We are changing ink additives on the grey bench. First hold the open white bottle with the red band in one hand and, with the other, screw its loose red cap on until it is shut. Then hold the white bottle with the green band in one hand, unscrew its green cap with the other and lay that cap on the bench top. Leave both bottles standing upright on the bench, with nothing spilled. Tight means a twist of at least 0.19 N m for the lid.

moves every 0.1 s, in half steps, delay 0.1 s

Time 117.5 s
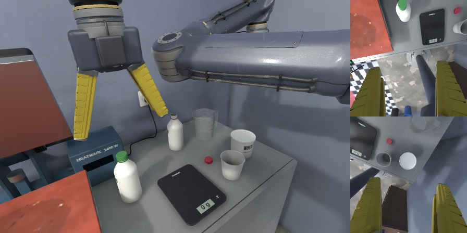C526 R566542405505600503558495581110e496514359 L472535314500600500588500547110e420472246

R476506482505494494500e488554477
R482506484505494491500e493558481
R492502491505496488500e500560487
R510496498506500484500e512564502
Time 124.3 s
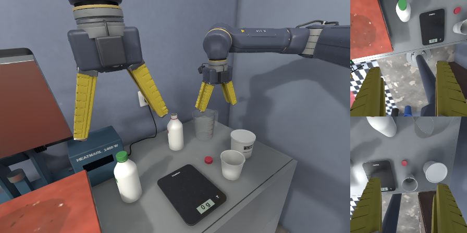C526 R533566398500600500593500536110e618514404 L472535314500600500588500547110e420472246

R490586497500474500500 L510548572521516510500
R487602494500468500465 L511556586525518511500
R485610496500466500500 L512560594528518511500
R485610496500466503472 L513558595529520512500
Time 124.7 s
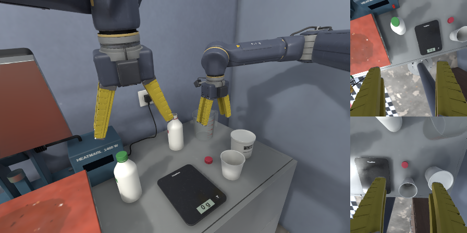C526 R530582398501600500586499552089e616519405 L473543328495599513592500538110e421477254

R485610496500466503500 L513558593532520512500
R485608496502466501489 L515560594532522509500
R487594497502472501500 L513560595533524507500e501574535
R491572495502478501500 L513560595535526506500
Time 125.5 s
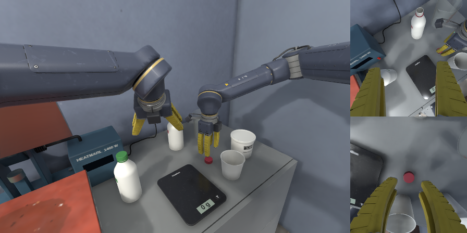C526 R526615396500600500563499578053e608532405 L479568368496583556600500506110e425504271

L513558595538522498500
L515558594538518498500e521624512
L513558593537516497500e529630512
L513558593538514495500
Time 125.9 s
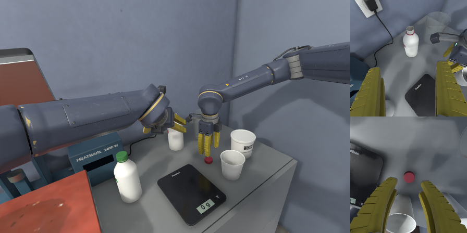C526 R526615396500600500563500578053e609532405 L483580387507567574600500490110e428526274

L515558594538512495500
L513558590536512494500
L511550577532510493500
L508540559525506495500
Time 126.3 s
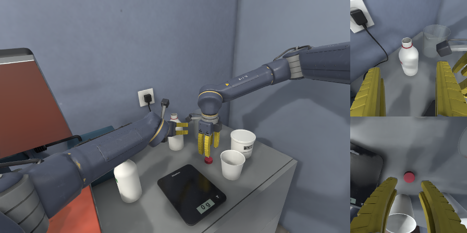C526 R526615396500600500563500578053e609532405 L486591407518546587598500480110e439550279

L505522531515502497500
L501508511
hold
hold
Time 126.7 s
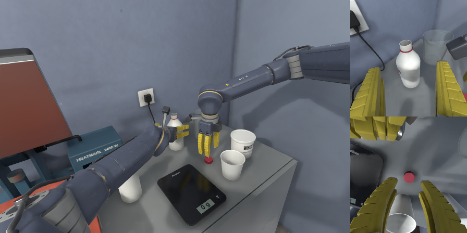C526 R526615396500600500563500578053e609532405 L487597415521536591597500477110e447559281

R500522503 L505512522
R499544502 L510526547500500500495
R500560503 L515534565
R502558501 L515536565500500500494
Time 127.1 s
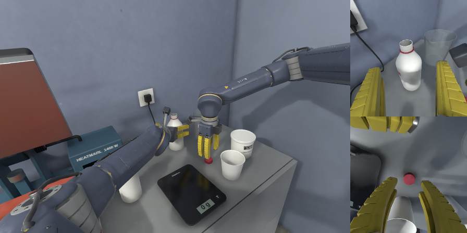C526 R526620396500600500563500578053e608534405 L488599419522535591597500477110e451559285

R502548501 L512528554
R500536500 L508520541
R500520500 L502508520
hold
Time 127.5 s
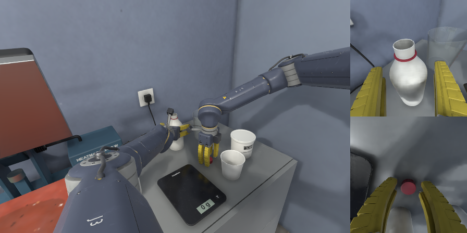C526 R526630397500600500563500578053e606539404 L490605431522535591597500477104e466554297

R500500500 L497502500
R500500500500500500460 L499502502500500500460
R500500500500500500460 L502500501500500500460
R500500500500500500460 L500500500500500500460
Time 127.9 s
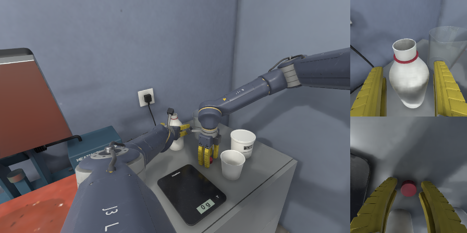C526 R526631396500600500563500578053e606539404 L490606432522535591597500477098e468553298

L500500500500500500460
R500500500500500500460 L500500500500500500460
R500500500500500500465 L500500500500500500490
L500500500500500500490
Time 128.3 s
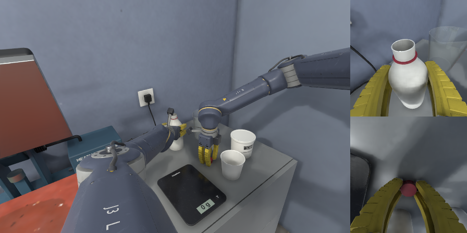C526 R526631396500600500563500578025e606539404 L490606432522535591597500477071e468553298

R500500500 L500500500500500500490
hold
hold
hold
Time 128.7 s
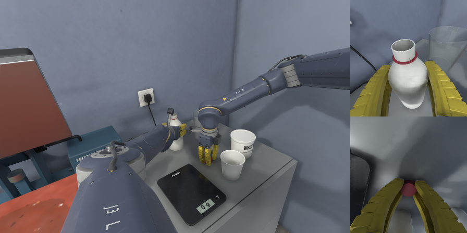C526 R526631396500600500562500578023e606539404 L490606432522535591597500477071e468553298

hold
R500476500500502500500
R499448502500504500500
R488424511500508500500
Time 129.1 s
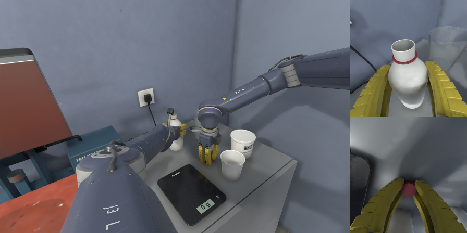C526 R526629396500600500563500578023e606538404 L490606432522535591597500477071e468553298

R476416522498510499500
R466412534498510499500
R458414540500512497500
R453418546501514498500
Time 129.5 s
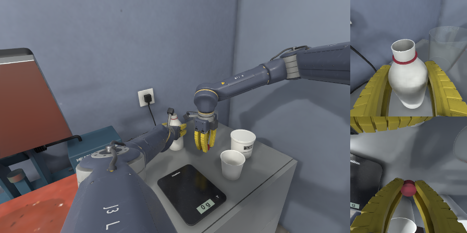C526 R522612401499600500568501574022e606531406 L490606432522535591597500477071e468553298

R450418547500512500500
R450420547500514500500
R447420547500516500500
R443426549501516498500
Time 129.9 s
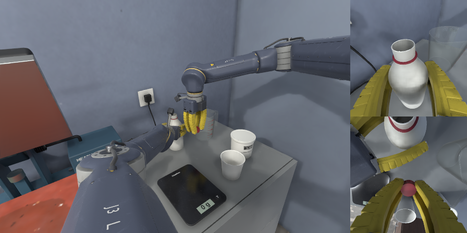C526 R512595410500600499574501567022e597524407 L490606432522535591597500477071e468553298

R440432549503516500500
R434446549502516501500
R436464551502514501500
R443492546
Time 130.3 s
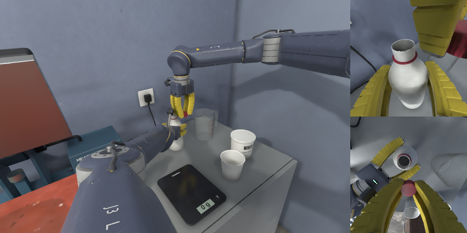C526 R500581420500600500582500557022e585517408 L490606432522535591597500477071e468553298

R453512536
R472516521
hold
hold
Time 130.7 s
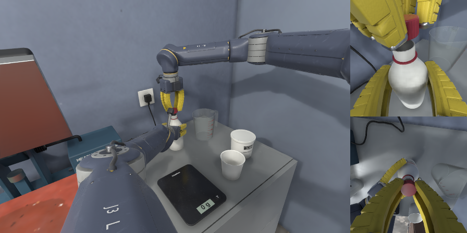C526 R490581428500600499584500555022e573517407 L490606432522535591597500477071e468553298

R502500501500500500500
hold
R500500500
hold
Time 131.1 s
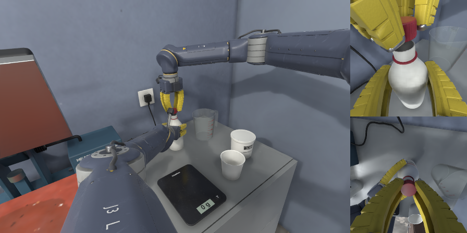C526 R490581428500600500584500555022e573517407 L490606432522535591597500477071e468553298

R500506497
R500510497
R501514498
R500514500
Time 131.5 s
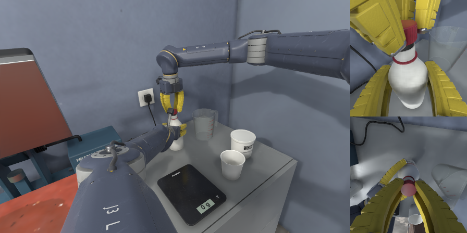C526 R490582428500600500584500555022e573518407 L490606432522535591597500477071e468553298

R500514500
R500514500
R500514500
R500514500
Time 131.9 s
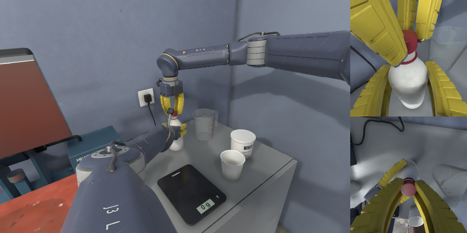C526 R490585428500600500584500555022e573519407 L490606432522535591597500477071e468553298

hold
hold
R500506500500526500500
R500506500500558500500
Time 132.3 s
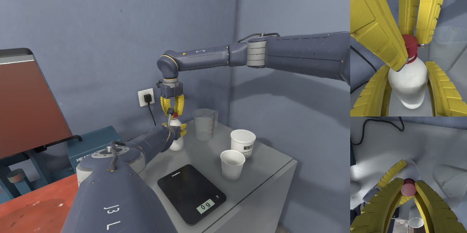C526 R490586428500600500584500555022e573520407 L490606432522535591597500477071e468553298

R500506500500586500500
R502506501500604500500
R500506500500614500500
R500506500500616500500e500530497
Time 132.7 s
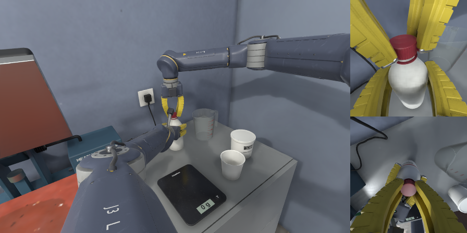C526 R490586428500600500600500502022e573522407 L490606432522535591597500477071e468553298

R500506500500616500500e500532497
R502506501500616500500e500530497
R500504500499616502500
R500504500500616500500
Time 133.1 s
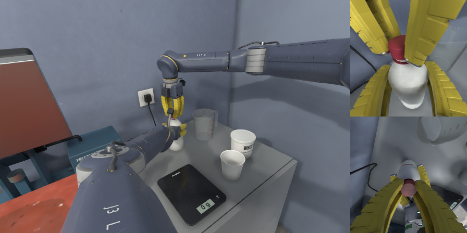C526 R490586428500600500569500428022e573527406 L490606432522535591597500477071e468553298

R500504500500616500500
R500504500500616500500
R500504500500616500500
R500504500500618500500e495534493
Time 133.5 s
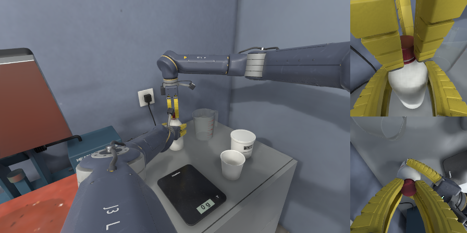C526 R490586428500600500494500400022e573532406 L491606432522535591597500477071e468553298

R500504500500616500500e495536493
R502504501500616500500e495534493
R500502500500616500500
R500502500500616500500
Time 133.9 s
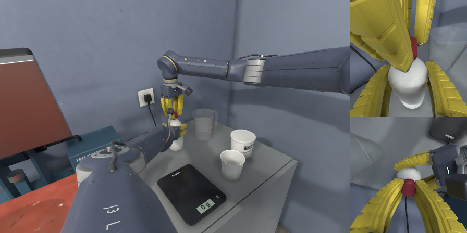C526 R490586428500600500422500437022e572538404 L491606432522535591597500477071e468553298

R500502500500616500500
R500502500500616500500
R500502500500616500500e489536488
R500502500500614500500e489532488
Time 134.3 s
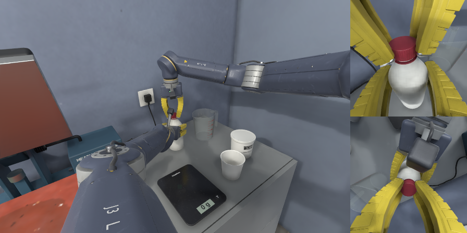C526 R490587428500600500401500516022e571543403 L491606432522535591597500477071e468553298

R500502500500598500500e495510496
R500502500500580500500e503492503
R500502500500560500500e505488504
R502500501500546500500e503490503
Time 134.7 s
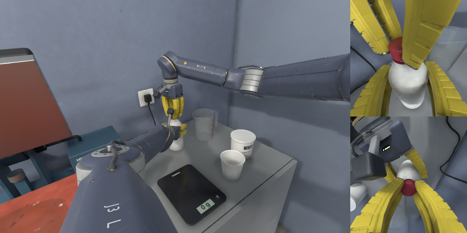C526 R490587428500600500435500576022e570546402 L491606431522535591597500476071e468552298

R500500503500526500500e502494501
R500500503500512500500
hold
hold
